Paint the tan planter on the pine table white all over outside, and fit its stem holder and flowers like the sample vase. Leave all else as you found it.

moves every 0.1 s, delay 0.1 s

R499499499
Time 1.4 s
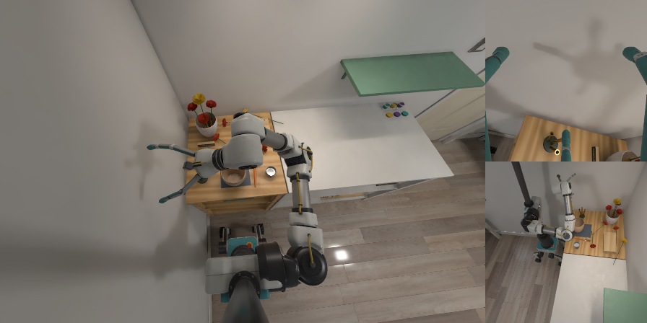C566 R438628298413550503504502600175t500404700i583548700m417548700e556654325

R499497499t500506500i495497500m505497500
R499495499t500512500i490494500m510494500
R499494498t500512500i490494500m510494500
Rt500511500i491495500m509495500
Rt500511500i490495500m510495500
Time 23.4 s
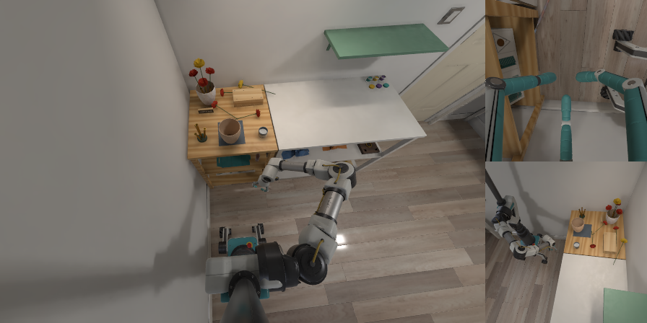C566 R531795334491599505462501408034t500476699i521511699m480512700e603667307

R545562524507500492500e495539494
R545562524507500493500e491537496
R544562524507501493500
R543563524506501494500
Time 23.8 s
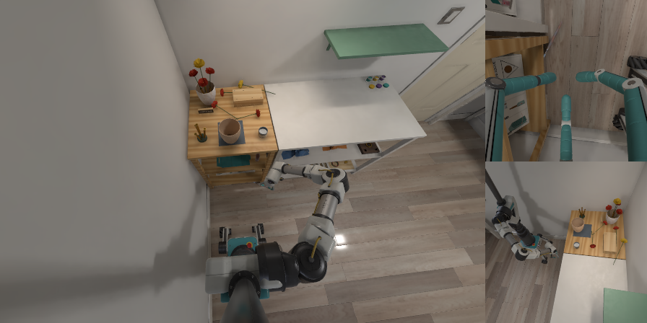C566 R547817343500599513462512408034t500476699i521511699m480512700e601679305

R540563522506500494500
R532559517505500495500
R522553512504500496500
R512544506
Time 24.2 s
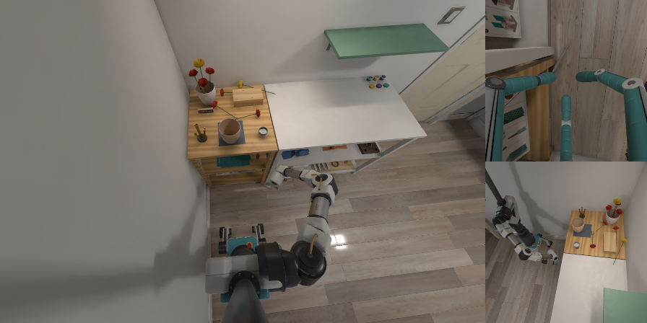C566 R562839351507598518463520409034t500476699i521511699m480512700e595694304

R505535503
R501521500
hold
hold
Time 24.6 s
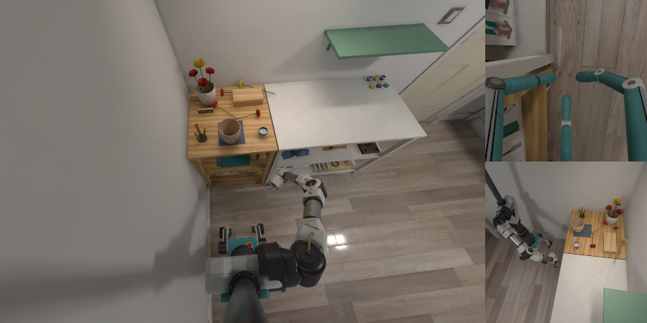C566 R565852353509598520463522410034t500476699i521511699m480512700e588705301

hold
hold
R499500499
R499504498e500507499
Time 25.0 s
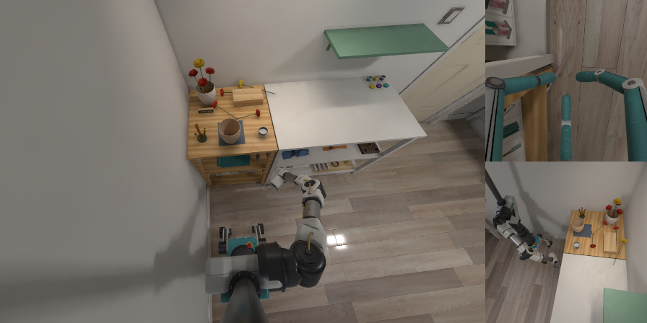C566 R565853353509598520463522410034t500476699i521511699m480512700e587706301

R499510497e503515499
R500517496e507522499
R500522497e509529499
R500527497500500500500e508534499
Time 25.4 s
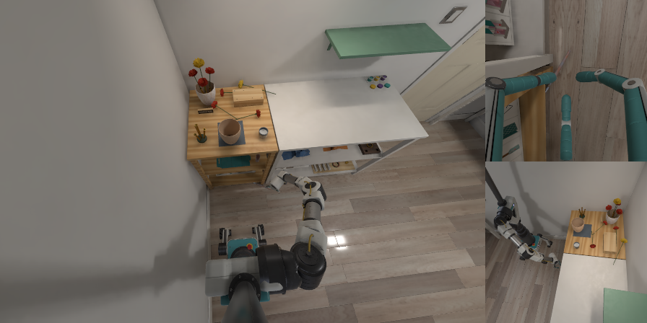C566 R565854350509598520463522410034t500476699i521511699m480512700e588706298

R500531497e506537498
R500529498499500500500e506535500
R499528498e507534501
R500526498e509532502
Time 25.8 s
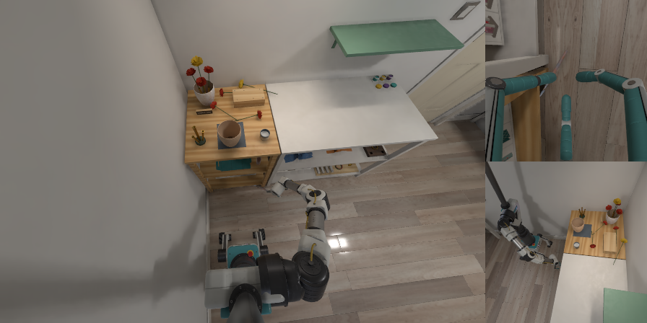C566 R566855338508598520463521410034t500476699i521511699m480512700e592708287

R500526498e509532502
R500524498e510530502
R499524499e509531502
R500525498e509532501
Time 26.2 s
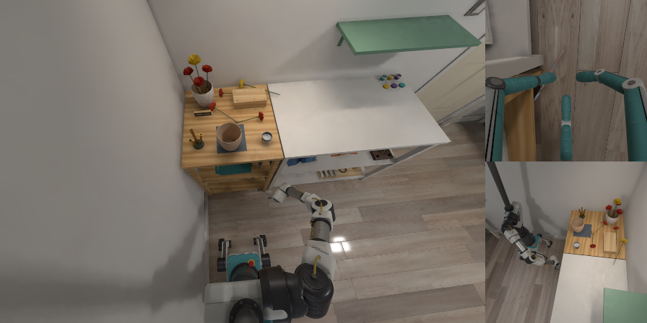C566 R567854324508598519463521409034t500476699i521511699m480512700e596708274

R499525499e508532501
R500523499e509531501
R500523499e508531501
R499523499e508531501
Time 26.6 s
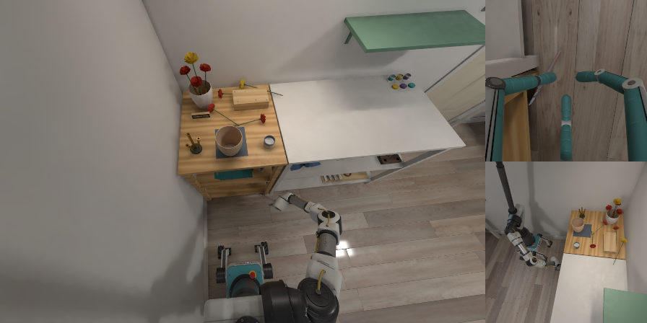C566 R568852309508598519463521409034t500476699i521511699m480512700e601707261

R500524499e508532500
R500522500e509531500
R500523500e508533499
R500522500e508533498
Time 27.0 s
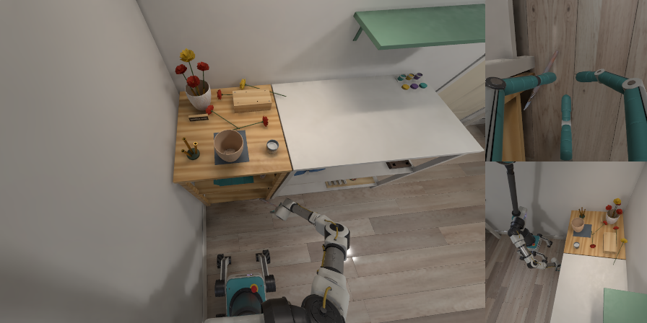C566 R569848295508598519463521409034t500476699i521511699m480512700e605705246

R499523500e507533497
R499522501e507533497
R500521501e507533497
R500521502e507534495
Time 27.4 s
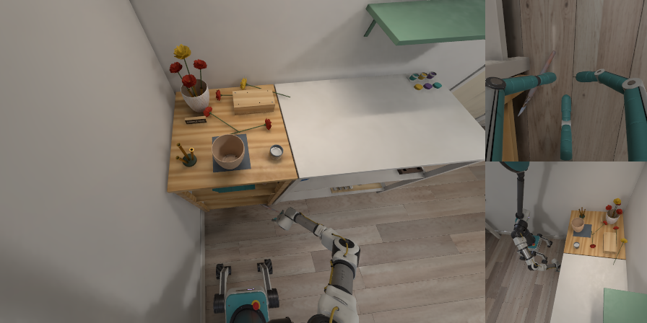C566 R570844279508598519463521409034t500476699i521511699m480512700e610703230

R500519502501500500500e508533493
R500515503e509531492
R500508504502500500500e507525491
R499502504e503517491
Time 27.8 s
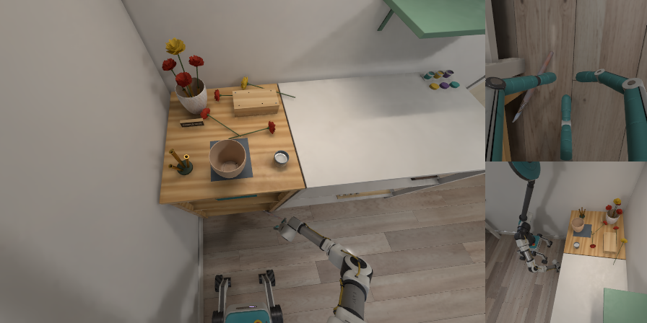C566 R572837265508598519463521410034t500476699i521511699m480512700e614700212

R500498503e500509493
hold
hold
hold
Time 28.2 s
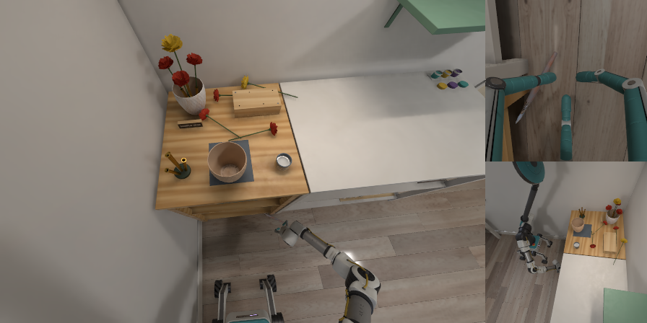C566 R572833262508598521463522410034t500476699i521511699m480512700e616699205

hold
R500508506
R500518515
R501531526
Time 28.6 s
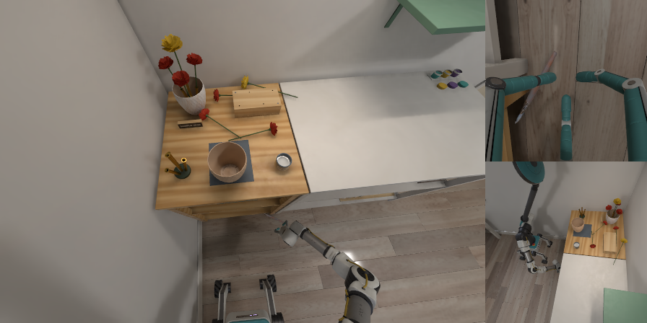C566 R572833262508598521463522410034t500476699i521511699m480512700e616700205

R501539532500499499500
R501539529
R501535523
R502527514
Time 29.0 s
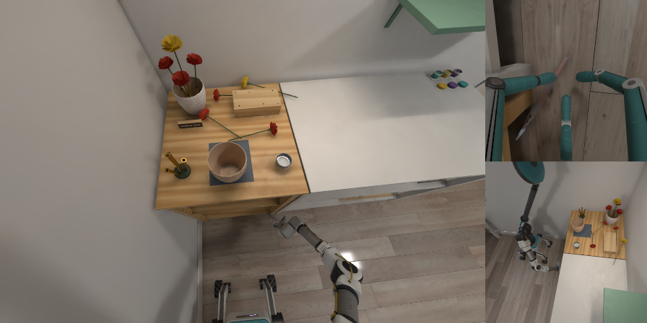C566 R572846272508598520464522409034t500476699i521511699m480512700e604707211

R502521507
R502515503
R501511501
R500506501
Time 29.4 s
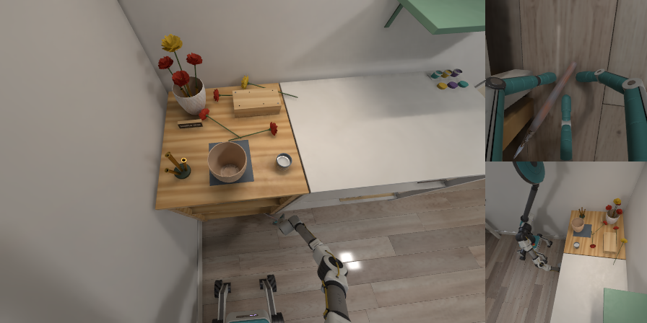C566 R573855276509598520464522409034t500476699i521511699m480512700e594712213

R500502500
hold
hold
Rt500512500i499500500
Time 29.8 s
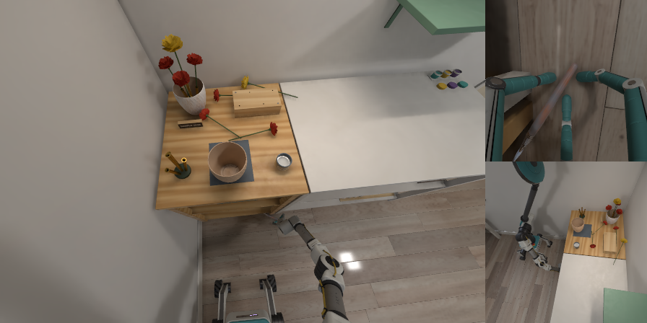C566 R573856277509598520464522409034t500476699i521512699m480512699e592713214

hold
Rt500513499
Rt500512498
Rt500514497
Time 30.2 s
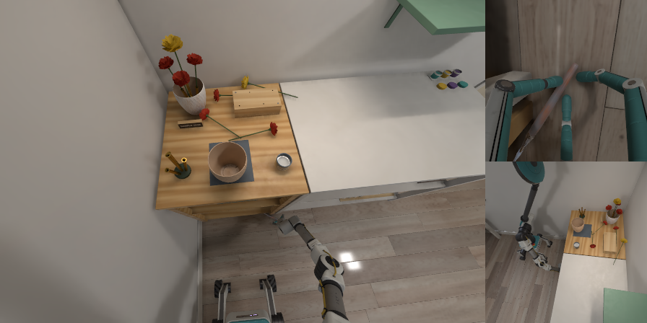C566 R573856277509598520464522409026t500489699i521512699m480512699e592713214

Rt500514497
Rt500515496
Rt500514495m499498500
hold
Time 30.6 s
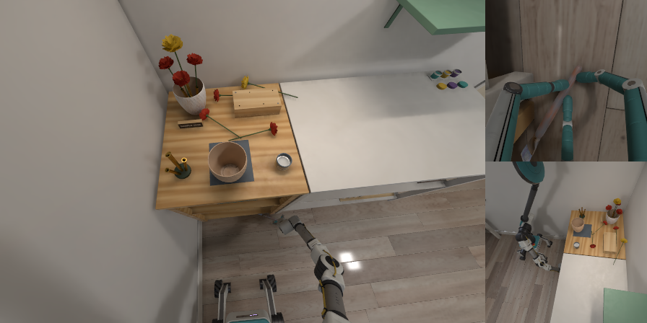C566 R574856277509597521464523409020t500499698i520512699m481515700e592713214

Rt500508496m499494500
Rt500504497m500494500
Rt500500498
Rt500497499
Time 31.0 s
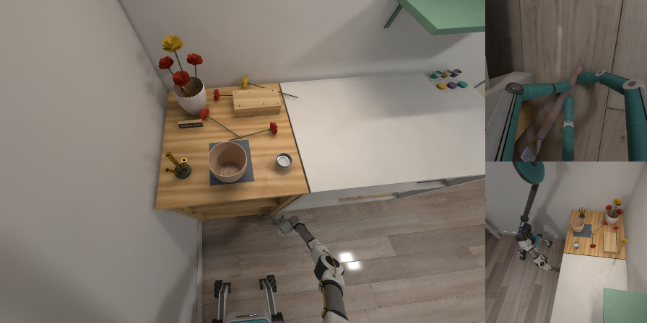C566 R574856277509597521464523409021t500502696i520513700m480516699e592713214

Rt500498500m500497500
R500497498t500501500i500501500m500500501
R500494498m499502500
R500492499t500501500i501502500m499502500
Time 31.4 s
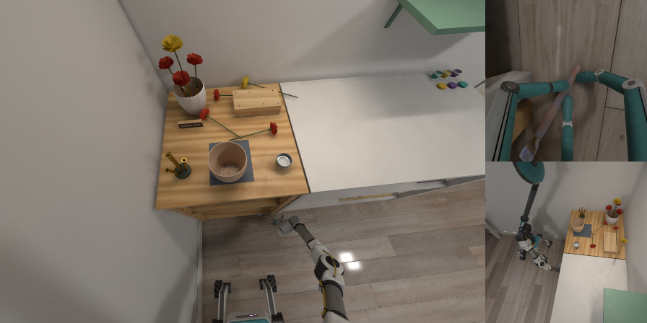C566 R573856277508597521464522409020t500499696i520512699m480514699e592713214

R499493499t500499500i503502500m498502500
Rt500489502i505503500m495502500
R498497499499499500500t500480503i505502500m494501500
R497498499499498500500t500482502i503500500m496499500
